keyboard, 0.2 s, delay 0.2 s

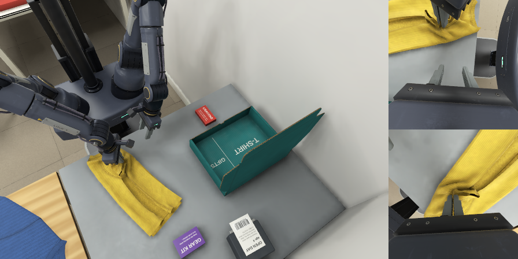R -298 931 410, 9 100 0, 3 0 -100, 3. L -203 888 518, -31 93 -20, -53 1 85, 45. Base. Camera 985, 0 86 51, 100 0 0

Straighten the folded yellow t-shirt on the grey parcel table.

R> a6 r5 s5 q2 l4 x1
